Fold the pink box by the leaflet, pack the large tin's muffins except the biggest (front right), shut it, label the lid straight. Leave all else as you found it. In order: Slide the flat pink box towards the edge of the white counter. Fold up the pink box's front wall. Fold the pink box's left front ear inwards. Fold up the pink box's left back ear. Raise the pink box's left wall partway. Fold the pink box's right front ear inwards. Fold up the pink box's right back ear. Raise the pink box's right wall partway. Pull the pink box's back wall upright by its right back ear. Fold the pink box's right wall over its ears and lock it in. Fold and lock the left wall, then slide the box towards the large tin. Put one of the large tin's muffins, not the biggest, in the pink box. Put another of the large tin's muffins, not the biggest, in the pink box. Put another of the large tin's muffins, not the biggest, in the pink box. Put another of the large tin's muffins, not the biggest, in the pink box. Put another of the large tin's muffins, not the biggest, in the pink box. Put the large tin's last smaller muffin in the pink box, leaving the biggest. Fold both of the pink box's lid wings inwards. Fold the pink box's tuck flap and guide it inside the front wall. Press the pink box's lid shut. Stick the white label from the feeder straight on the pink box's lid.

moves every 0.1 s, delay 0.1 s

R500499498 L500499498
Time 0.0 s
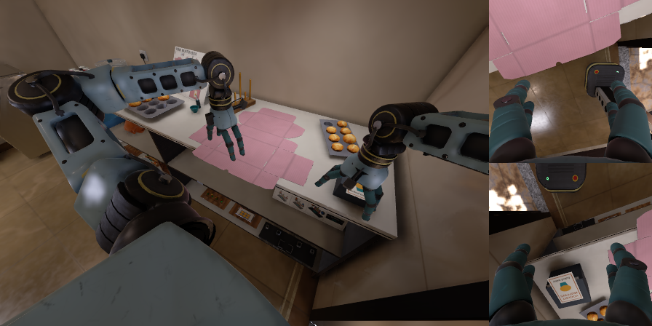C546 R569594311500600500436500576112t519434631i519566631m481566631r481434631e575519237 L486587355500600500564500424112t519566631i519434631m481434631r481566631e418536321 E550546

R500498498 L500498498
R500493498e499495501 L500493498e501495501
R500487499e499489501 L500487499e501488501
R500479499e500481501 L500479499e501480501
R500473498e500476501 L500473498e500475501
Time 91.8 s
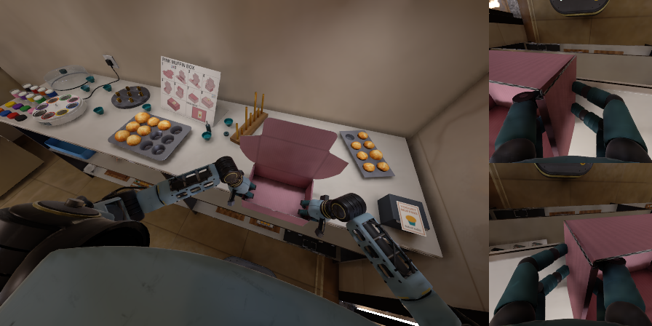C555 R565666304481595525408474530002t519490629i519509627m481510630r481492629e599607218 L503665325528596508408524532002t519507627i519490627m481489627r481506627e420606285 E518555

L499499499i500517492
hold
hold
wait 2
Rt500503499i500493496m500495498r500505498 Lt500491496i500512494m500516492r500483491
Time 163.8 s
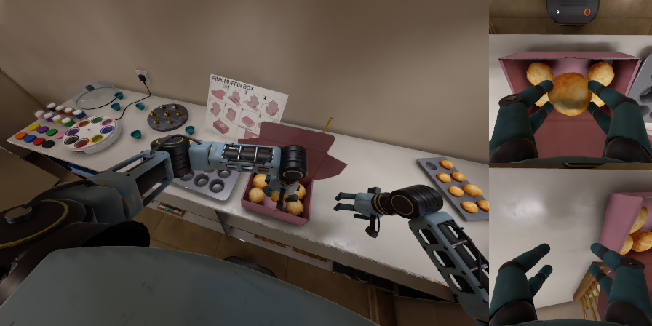C555 R594643300491596528406483530058t518463631i519537631m481537631r481463631e611595210 L533637312503599510405499531049t519532631i519467631m481467631r481533631e455585313 E518555

Lm500502500
hold
hold
hold
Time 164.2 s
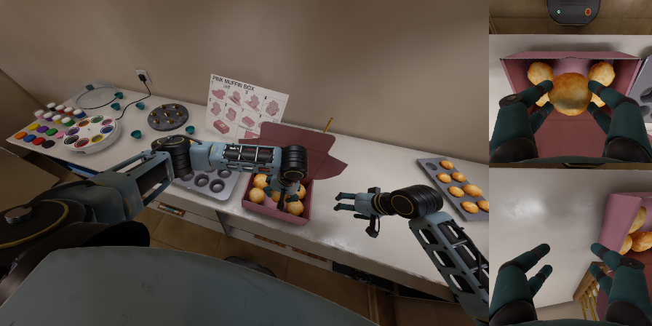C555 R594642300491596528406483530058t518463631i519537631m481537631r481463631e612595210 L534637312503599510405500531049t519532631i519467631m481467631r481533631e456585313 E518555

L498499500
L497499500
hold
hold
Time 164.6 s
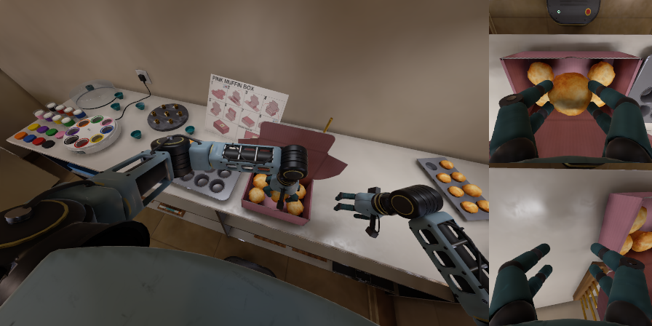C555 R594643300491596528406483530058t518463631i519537631m481537631r481463631e612595210 L533637312503599510405500531049t519532631i519467631m481467631r481533631e455585313 E518555

hold
L499517500
L500534501
L500547502
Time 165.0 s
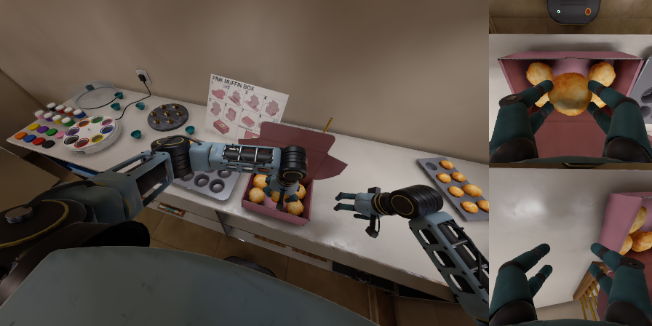C555 R594643300491596528406483530058t518463631i519537631m481537631r481463631e612595210 L534641312503599510405500531049t519532631i519467631m481467631r481533631e455586312 E518555

L499549502t500499500
L499543502m500502500
L499535501i500502500
L499528501
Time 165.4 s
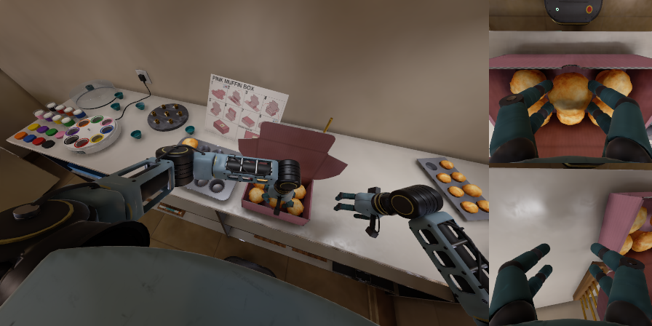C555 R594643300491596528406483530058t518463631i519537631m481537631r481463631e612595210 L534656313503599510405500531048t519531631i519467631m481467631r481532631e456591309 E518555

L499523500t500499500
L499516500t500502500i500499500m500499500r500501500
Lt500507500i500494500m500494500r500506500
Lt500510500i500491500m500490500r500509500
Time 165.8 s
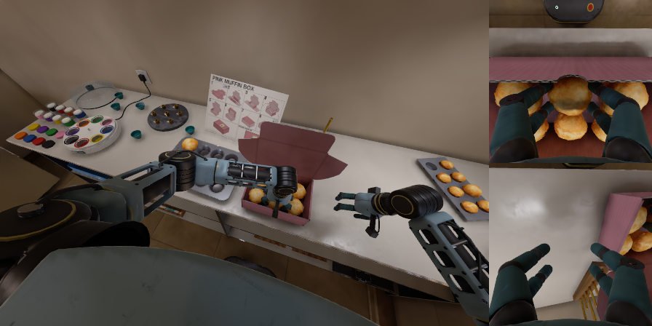C555 R594643300491596528406483530058t518463631i519537631m481537631r481463631e612595210 L534662313503599510405500531050t519533631i519467631m481467631r481533631e457593307 E518555

Lt500509500i500491500r500509500
Li500494500r500506500
Lr500503500
hold
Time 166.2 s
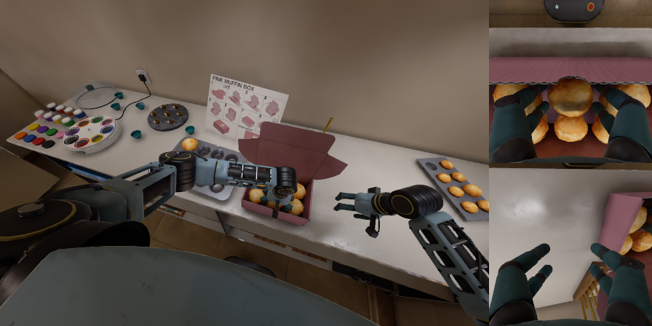C555 R594643300491596528406483530058t518463631i519537631m481537631r481463631e612595210 L534663313503599510405500531069t519542631i519458631m481458631r481542631e457593307 E518555

L498498500
L498490499
L498479498
L498467497
L498459497
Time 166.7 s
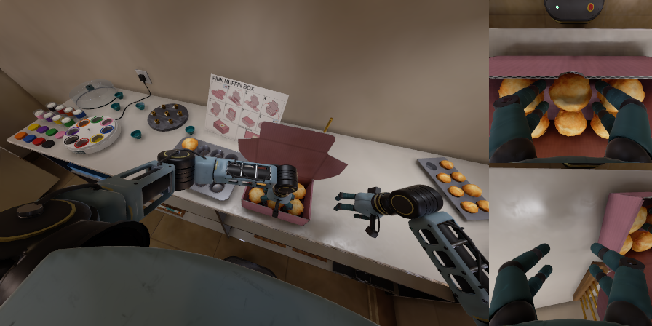C555 R594643300491596528406483530058t518463631i519537631m481537631r481463631e612595210 L534659313503599510405500531069t519543631i519458631m481458631r481542631e456592308 E518555

L498451497
L498447497e499481512
L497460497
L498477497
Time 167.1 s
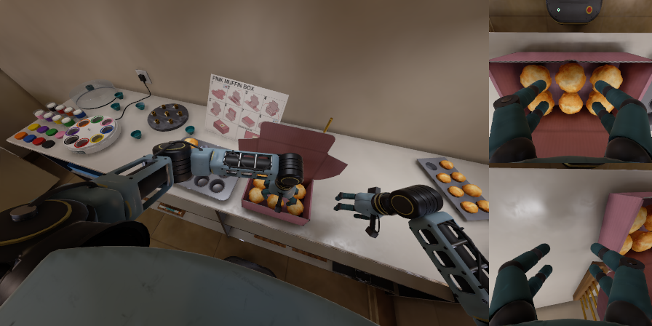C555 R594643300491596528406483530058t518463631i519537631m481537631r481463631e612595210 L534643313504599510405501531069t519543631i519458631m481458631r481542631e455588311 E518555

hold
L499497499
hold
hold
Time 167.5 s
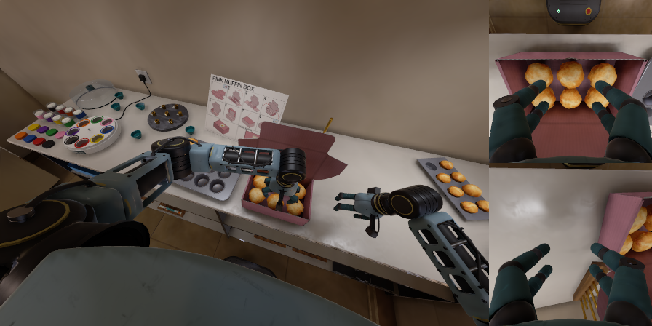C555 R594643300491596528406483530058t518463631i519537631m481537631r481463631e612595210 L533640312503599510405500531069t519543631i519458631m481458631r481542631e455586312 E518555

B496499500
B484496500
B468493500
B456491499
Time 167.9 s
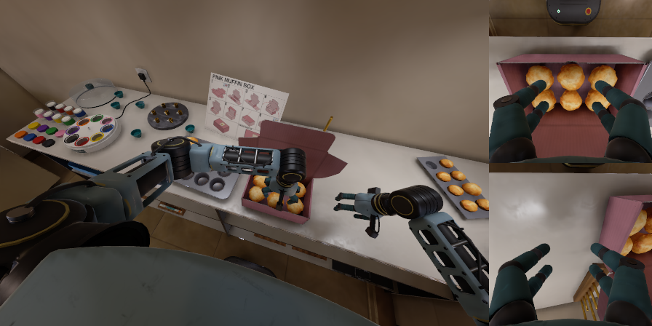C556 R594643299491596527406483530058t518463631i519537631m481537631r481463631e612594208 L533640311503600509405500531069t519543631i519458631m481458631r481542631e455586311 E518555

B452490499
B458491499
B470494499
hold
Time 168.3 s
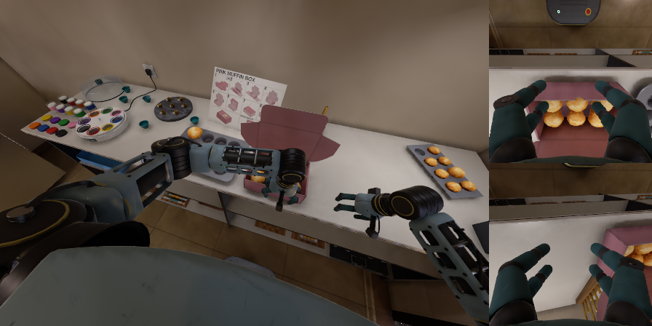C555 R594642302492595529406483530058t518463631i519537631m481537631r481463631e612595215 L534639313503599511405500531069t519543631i519458631m481458631r481542631e456586318 E518555

hold
hold
hold
hold
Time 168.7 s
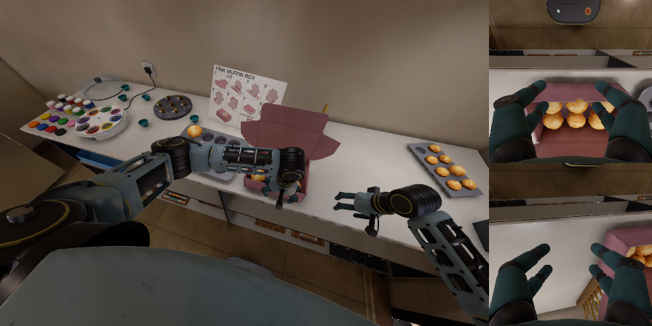C556 R594643300491596527406483530058t518463631i519537631m481537631r481463631e611595208 L533640312503599509405500531069t519543631i519458631m481458631r481542631e455586310 E518555

hold
hold
hold
hold
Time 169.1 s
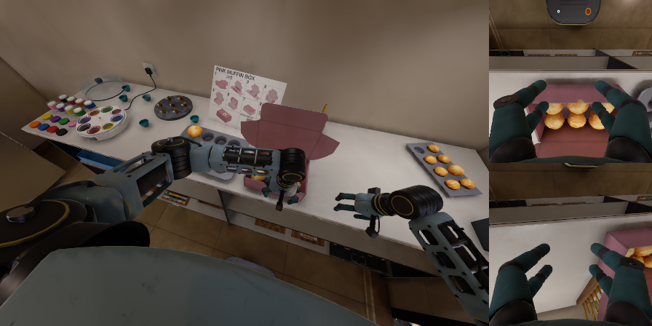C555 R594643301491596528406483530058t518463631i519537631m481537631r481463631e612595211 L533640313503599510405500531069t519543631i519458631m481458631r481542631e455586314 E518555

hold
hold
hold
R499491502506497497500t500506500i500494500m500494500r500506500 L487493507507503497500t500494500i500506500m500506500r500494500
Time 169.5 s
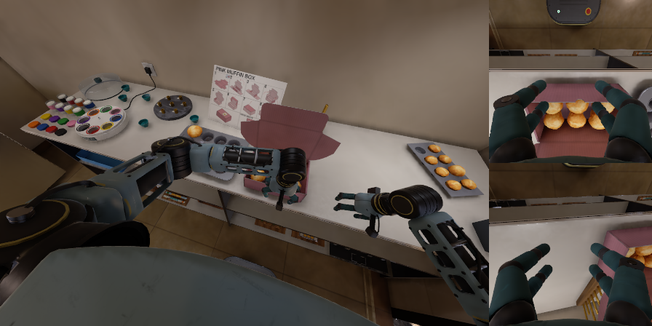C555 R594643300491596528406483530058t518463631i519537631m481537631r481463631e612595209 L533640312503599510405500531069t519543631i519458631m481458631r481542631e455586312 E518555

R500483508512495494500t500501500i500498500m500498500r500502500 L476487517514505493500t500488500i500512500m500512500r500488500
R500476512517493491500t500505499i500492499m500492499r500508499 L467482525519507491500t500488500r500488500
R499474512519492490500t500505500i500495500m500495500r500505500 L463480526521508490500t500488500i500512500m500512500r500488500
R499474512520492490500i500495500 L462479526522508490500t500497499i500505499m500505499r500496499
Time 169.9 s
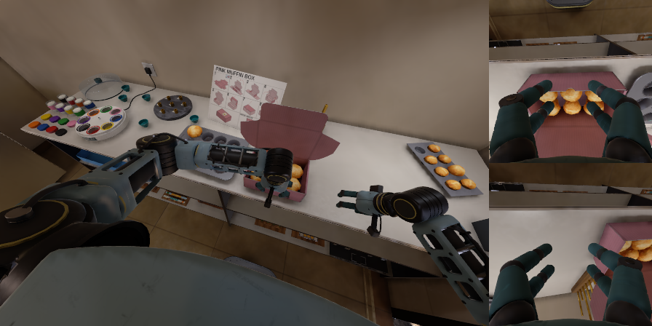C555 R594638303496592540404486523049t518467631i519532631m481532631r481468630e612593207 L527636318511596524407502537048t519531631i519467631m481468631r481532631e446584314 E518555

R500475513520491490500t500505500i500496500m500496500r500504500 L463479526522508490500t500494499i500510498m500510498r500490498
R501477514520491491500t500505500i500496500m500496500r500504500 L464480526522509490500t500499500i500502500m500502500r500498500
R501479516520490493500t500503500i500496500m500496500r500504500 L465481527521509490500t500495500i500507499m500507499r500493499
R500482518520490494500t500507498i500490498m500490498r500510498 L466483529521509489500t500499500i500501500m500501500r500499500
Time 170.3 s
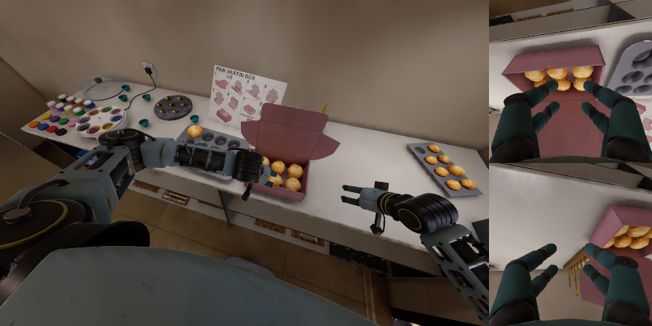C555 R595630309500581559401493511037t518474631i519527631m481528631r481473631e614590203 L515629328526585545411502546035t519526630i519475631m481475630r481525630e428580313 E518555

R500485520520490496500t500502500i500498500m500498500r500502500 L467486531520510489500t500495500i500508499m500508499r500493499
R500489522519489497500t500499501i500501501r500499501 L469490534519511488500t500501501i500498501m500498501r500502501
R500493524519488499500t500497501i500504501m500503501 L471493537518512488500m500497501
R500496526519487500500 L474496539516513487500
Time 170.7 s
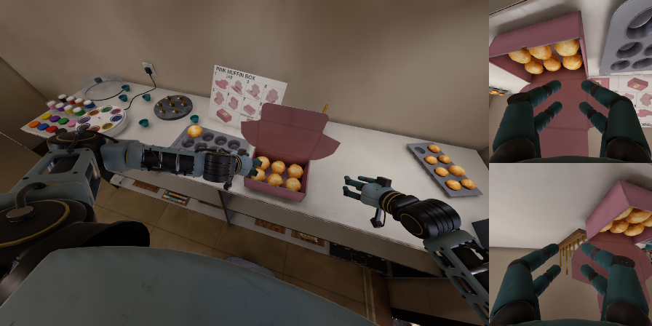C555 R595625316495566575400496497032t518475631i519524631m481524630r481476631e615588200 L506624339542570558417502556029t519523631i519478631m481478631r481522630e409574306 E518555

R500499528519486502500 L476500542515515486500
R500501529519486503500 L477502544515516486500
R500502530518485503500e511491523 L477503544515516486500
R501502529517487503500e511490527 L479503542514515486500
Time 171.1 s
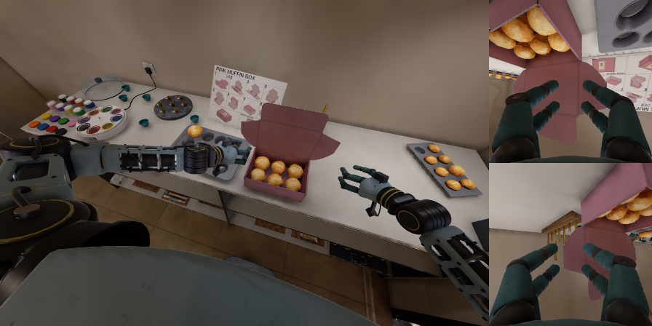C555 R594624326481550585402496480035t518474631i519526631m481525631r481475631e616587203 L499624353561551561428503569034t519525631i519475631m481475631r481525631e398570298 E518555

R505503528516488503500e502503526 L481503539512515487500
R506503528516489502500e485527523 L482505538511515488500
R505502529517488503500e467547524 L479507540511515489500
R501500524516490503500 L478508534510511490500
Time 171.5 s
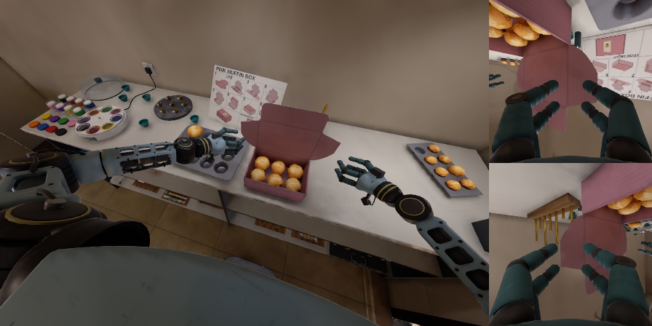C555 R595626337465532588407498464035t518474631i519526631m481525631r481475631e614593213 L494624368580530552445501583034t519525631i519475631m481475631r481525631e397581290 E518555

R499499514511493502500 L482506522
L490503509
R499499500
hold
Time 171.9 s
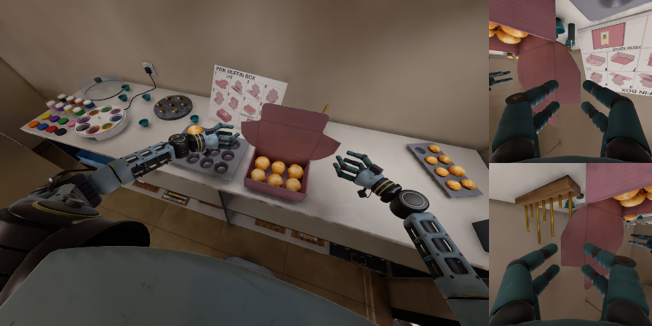C555 R595625340459523588409500458035t518474631i519526631m481525631r481475631e608600216 L489626373584523549449500586034t519525631i519475631m481475631r481525631e401589286 E518555

hold
hold
hold
hold
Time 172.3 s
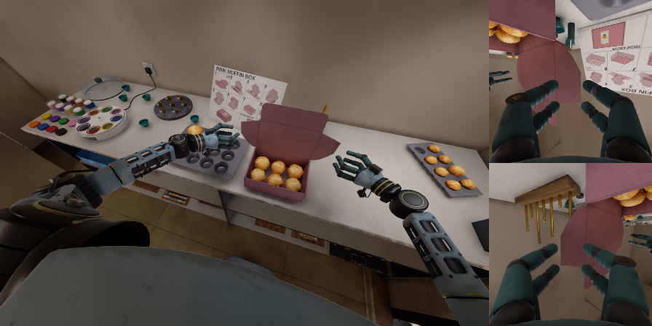C555 R595625340459523589409500458035t518474631i519526631m481525631r481475631e608600217 L489625373584523550449500586034t519525631i519475631m481475631r481525631e401590286 E518555

R500499499
hold
L500499499
hold
R500500499
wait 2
R501501498500501500500
R505503498498503500500
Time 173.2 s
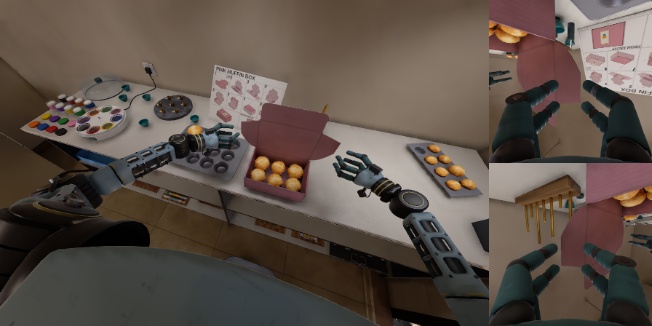C555 R595625340459523589409500458035t518474631i519526631m481525631r481475631e608600217 L489625374584523550449500586034t519525631i519475631m481475631r481525631e401590286 E518555

R511507498496506501500e502499498
R517511497494510501500e503498496
R524513495493515502500e503497493
R531513493493519502500e505494491
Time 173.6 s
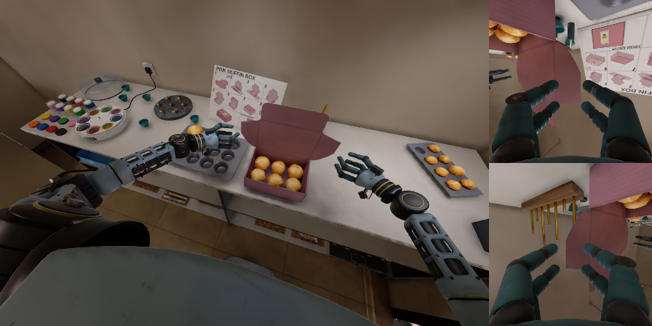C555 R599628340466526590406498465035t518474631i519526631m481525631r481475631e608599215 L489625374584523550449500586034t519525631i519475631m481475631r481525631e401590286 E518555

R536511492495522502500e506492489
R539505490499524503500e507491488
R539497489505524504500e508489487
R535487490511521505500e507488488
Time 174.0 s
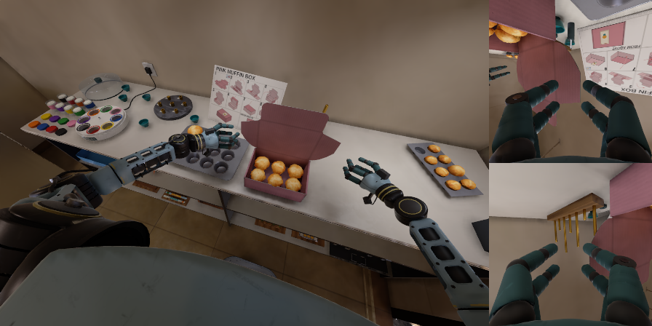C555 R610632338485531594401494486035t518474631i519526631m481525631r481475631e610598212 L489625374584523550449500586034t519525631i519475631m481475631r481525631e401590286 E518555

R526477492515516505500e507491491
R513470497518508504500e504495495
R501467502519501501500e500500500
R490468506518495499500e498503504
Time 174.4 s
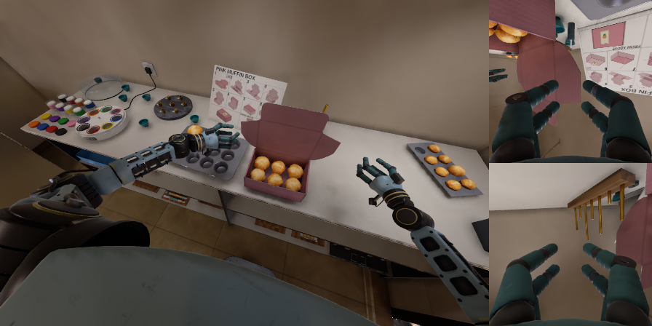C555 R620626336503517598401490505035t518474631i519526631m481525631r481475631e612594209 L489625374584523550449500586034t519525631i519475631m481475631r481525631e401590287 E518555

R482471507515490498500e496505507
R475475507512487497500e496505508
R470481506509484496500e496506509
R467488504506482496500e497505509
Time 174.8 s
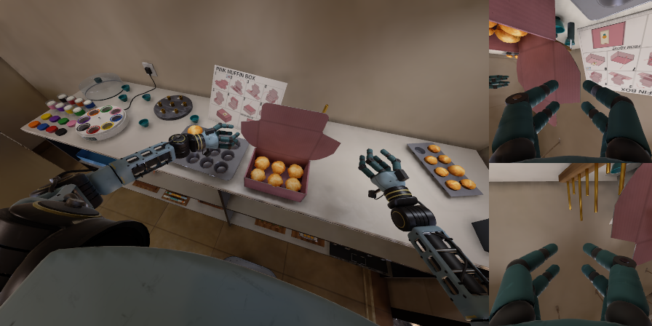C555 R614615339493498600401492493035t518474631i519526631m481525631r481475631e611596210 L489625374584523550449500586034t519525631i519475631m481475631r481525631e401590286 E518555

R466496502502481496500e497505509
R467504501497482495500e497505509
R471510501494484495500e497505509
R475515501491486494500e497504510
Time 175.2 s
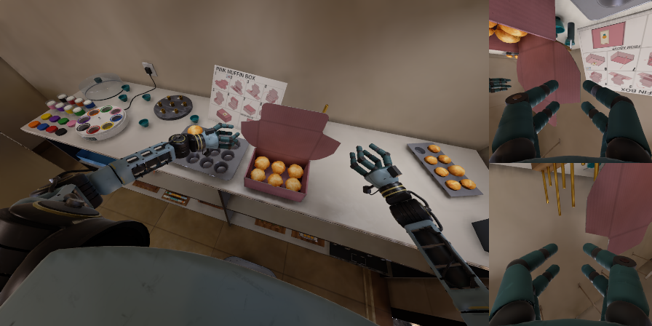C555 R605613340476496597403496475035t518474631i519526631m481525631r481475631e610597212 L489625374584523550449500586034t519525631i519475631m481475631r481525631e401590286 E518555

R480518501490489494500e497504509
R486519501489491494500e497503509
R490519500489494494500e497503508
R494518500489495494500e498502507
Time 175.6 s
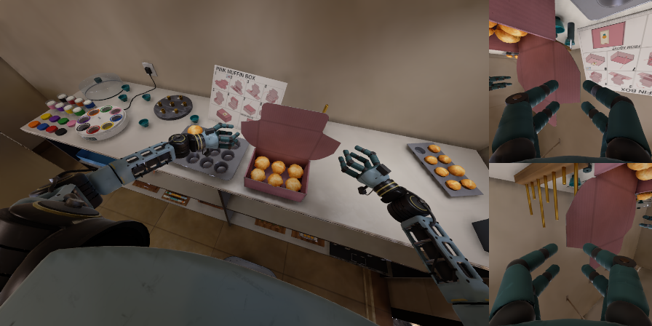C555 R597619341462509592408499462035t518474631i519526631m481525631r481475631e609599215 L489625374584523550449500586034t519525631i519475631m481475631r481525631e401590286 E518555

R496515500491497495500e498502506
R498512500493498496500e499501505
R499508499495499497500e499501504
R500505499
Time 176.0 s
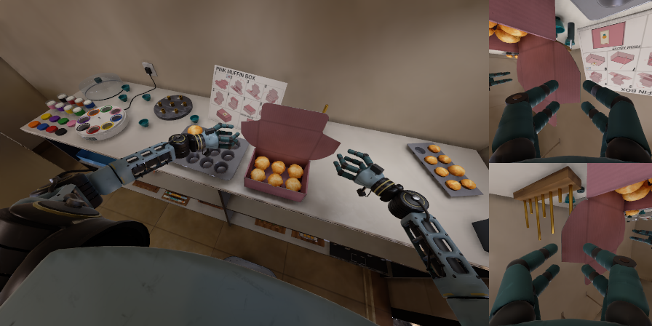C555 R595624341459519589409500458035t518474631i519526631m481525631r481475631e608600217 L489625374584523550449500586034t519525631i519475631m481475631r481525631e401590286 E518555

R500502499498500499500
hold
hold
hold
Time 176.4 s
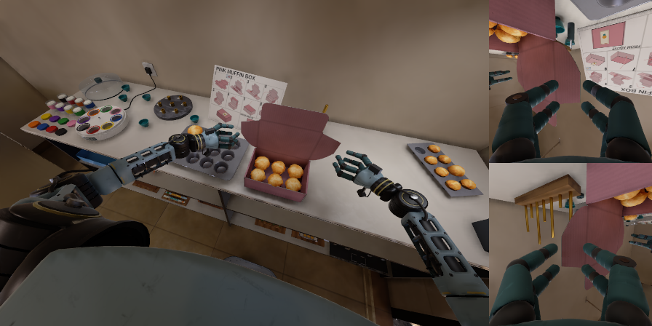C555 R595626341459522589409500458035t518474631i519526631m481525631r481475631e608600217 L489625374584523550449500586034t519525631i519475631m481475631r481525631e401590286 E518555

R498499510500501500500 L509499510500501500500
R496499522 L518499521500502500500
R493499530500502500500 L524500528500502500500
R491500531 L526500527500502500500
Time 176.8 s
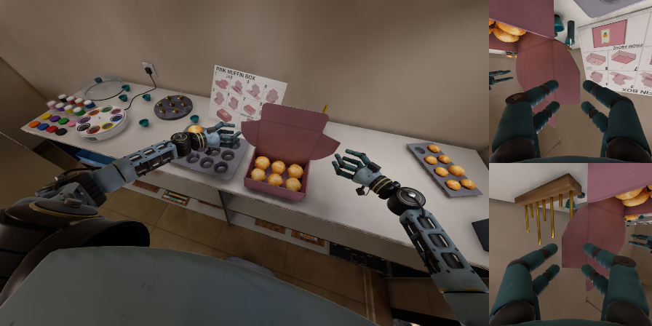C555 R595626344460522589409500459035t518474631i519526631m481525631r481475631e608600220 L492625377584522549450500586034t519525631i519475631m481475631r481525631e404590290 E518555

R486499524 L526499515
R481499515500501500500 L525498502
R484498506 L517498495
R490498502
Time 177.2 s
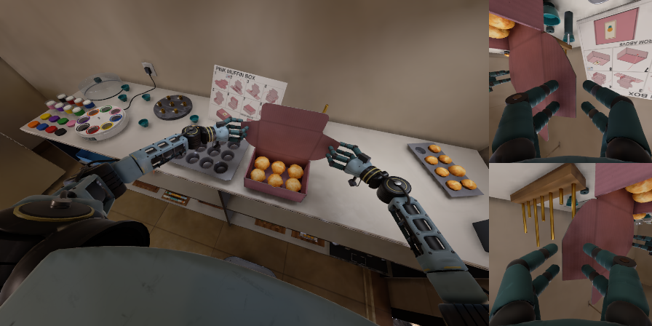C555 R591626352461523589408500460035t518474631i519526631m481525631r481475631e606600227 L500625382585522547451500587034t519525631i519475631m481475631r481525631e411592295 E518555

L503499497
Rt500505500i500495500m500496500r500505500 Lt500494500i500505500m500505500r500495500
hold
Rt500505500i500495500m500496500r500505500 Lt500494500i500505500m500505500r500495500
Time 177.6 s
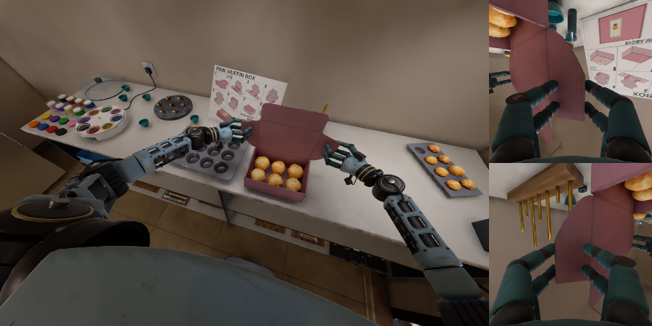C555 R589626354461523589408500460034t518475631i519525631m481525631r481475631e606601229 L503625382585522548451500587032t519524631i519476631m481476631r481524631e412592296 E518555

Rt500505500i500495500m500496500r500505500 Lt500494500i500505500m500505500r500495500
Rt500505500i500495500m500496500r500505500 Lt500494500i500505500m500505500r500495500
Rt500505500i500495500m500496500r500505500 Lt500494500i500505500m500502500r500495500
Ri500495500m500496500r500505500 Lt500500499i500505500m500500499r500495500
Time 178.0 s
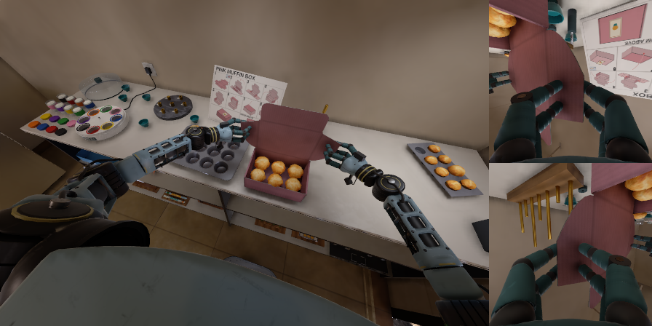C555 R588626354461523589408500460021t518482631i519519631m481520631r481482631e606600228 L503625382585522548451500587018t519516632i519482631m481481631r481518631e412592296 E518555

Rt500499500i500495500m500496500r500505500 Li500505500m500499500r500495500
Rt500499500i500495500m500496500r500505500 Li500505500r500495500
Ri500495500m500496500r500505500 Li500505500r500495500
Ri500495500m500501500r500501500 Li500501500r500495500
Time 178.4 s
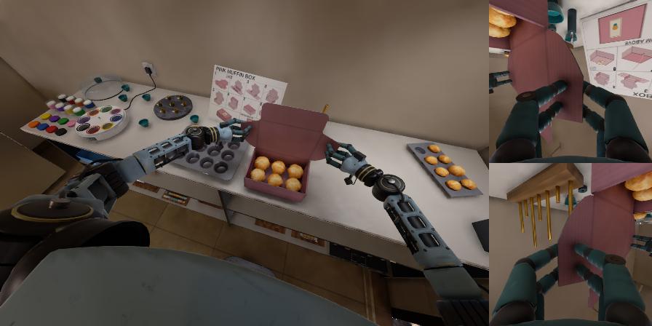C555 R588626354461523589408500460014t518483631i519513631m481516631r481487631e606600228 L503625382585522548451500587013t519516631i519487631m481480631r481512631e412592296 E518555

Ri500495500 Lt500499500i500504499m500504499r500497499
Ri500495500 Lt500495498i500509496m500510497r500492496
Rt500503499i500497498m500496499r500505498 Lt500492497i500515493m500515494r500487493
Rt500507498i500492496m500490497r500511496 Lt500492497i500515493m500514495r500487494
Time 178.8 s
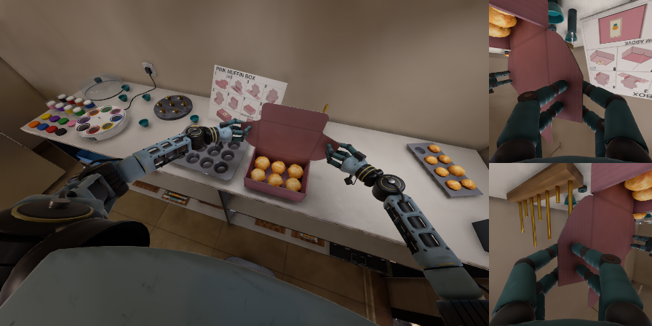C555 R588626354461523589408500460010t518483631i519509632m481517631r481487632e606600229 L503625382585522547451500587010t519515630i519489631m481482631r481510631e412592296 E518555

Rt500510496i500487493m500485494r500516493 Lm500510496
R499499498500501500500i500486494m500487495r500515494 L499499498500498500500r500491496
R496500492500507499500i500486493r500511495 L498500491500493500500t500497499m500506498
R489497487501512499500 L497500482500486500500
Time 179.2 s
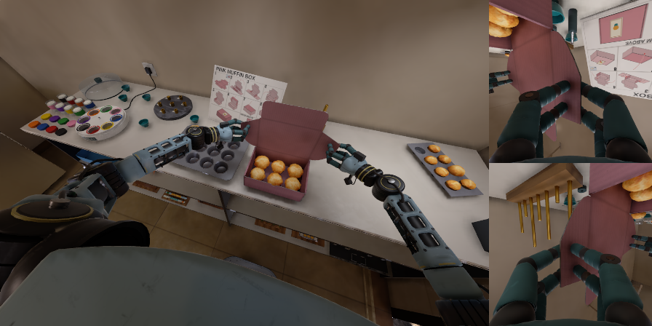C555 R588626354461523589408499460002t518489629i519507630m481511629r481493629e606600229 L503625382585523547451500587002t519510629i519492630m481489629r481506629e412592296 E518555

R481494484502515500500e536458496 L499499476501483500500
R483496482502517501500e539448507 L501499474501482500500i500510495
R488501482500519501500i500490495m500492497 L505499475500481500500
R488506482498522500500m500494498 L509500475500479500500i500508496m500503499e498500498
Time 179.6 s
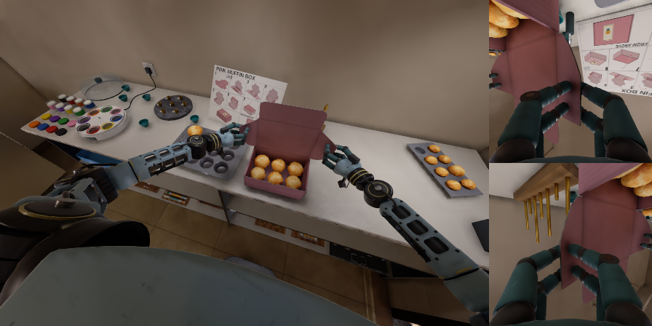C555 R583624350474521594404500473000t518489629i519504629m481508629r481493630e615590227 L502625376576522561438500578000t519510629i519494629m481491628r481506629e407591292 E518555

R482505485498523500500i500492496m500494497r500510495 L513500473500477500500
R475504488498523499500 L516499473500476500500i500507497
R471502492498523499500 L520499474500476500500
R469501497499523499500m500495498e475524528 L523500478500476500500m500502499r500490495
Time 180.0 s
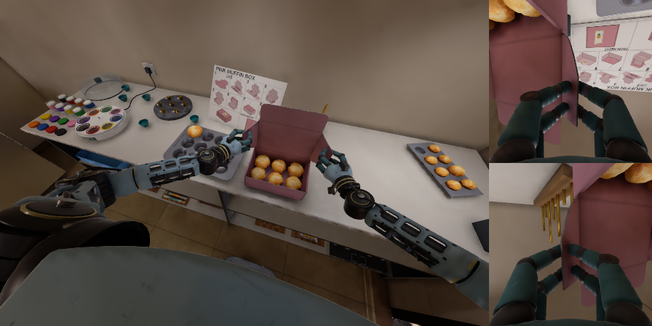C555 R579625345498522598400499498000t518489629i519504629m481508628r481493629e617586230 L505625369559522578420500560000t519510629i519495629m481491628r481506629e407593291 E518555

R470501498500521499500i500491495r500511495 L523502481500478500500i500508496
R476505493502515499500i500490495 L515505480502484500500
R483509486504508499500 L506509478504492499500i500509496m500501500
R488512481505503498500t500501500i500488494 L499513476506497498500i500510495
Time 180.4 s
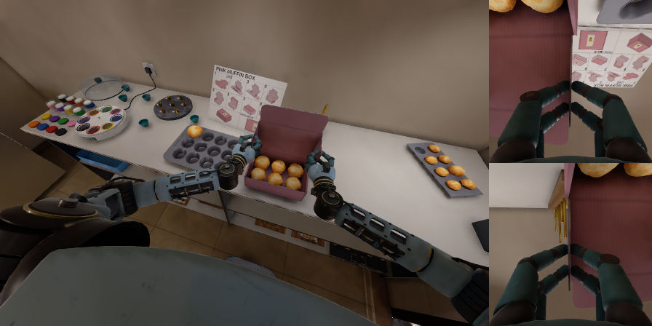C555 R571626344521522595402500521000t518491628i519505629m481506628r481492630e610593238 L511626363538522590408501539000t519508628i519493629m481492628r481507629e418602289 E518555

R490515479506500498500 L496516477506499498500m500504499r500490496
R491518480506499498500m500497499 L495518479506500498500m500504498
R492520482506499498500 L495521481506501499500
R492522484506499498500 L496523482506501499500r500490495
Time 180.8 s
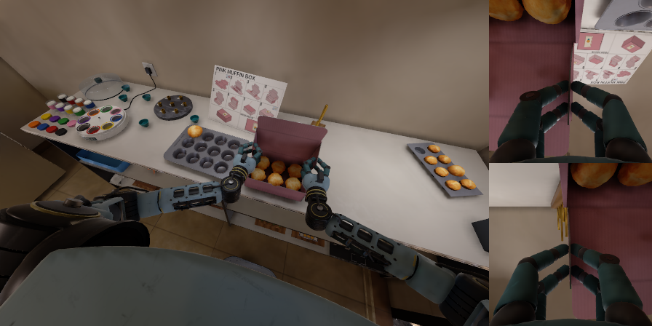C555 R568630338524515596403500524000t518491629i519505630m481507628r481492630e607597236 L510630357536515592407501536000t519508628i519493630m481492628r481507629e419606284 E518555

R493521486505499498500 L497522485506501499500
R494515491t500502499 L498516490m500502499
L500509495
hold
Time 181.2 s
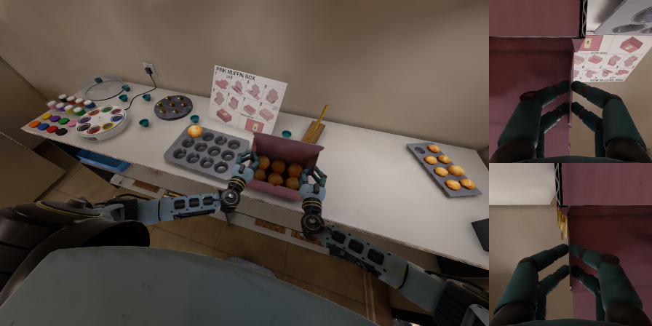C555 R567636334524508597403499524000t518491629i519505630m481506628r481492630e605600234 L509636353536508593407500536000t519508628i519493630m481493627r481507629e419608281 E518555

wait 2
R498501501t500501500i500492496m500498500r500508497
Rt500501500i500498499m500499500r500502499
Rt500498500i500502500m500502500r500498500
Rt500496500i500504500m500504500r500497500
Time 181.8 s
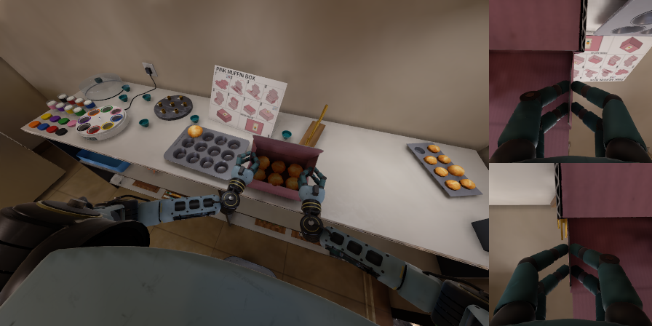C555 R567637334524508597403500524000t518490629i519506630m481507628r481491630e605600234 L509637352536507593407500536000t519508628i519493630m481493627r481507629e419608281 E518555

R498500500500500500500t500496500m500504500r500497500
R499500500t500498500
Rt500501500
Ri500501500
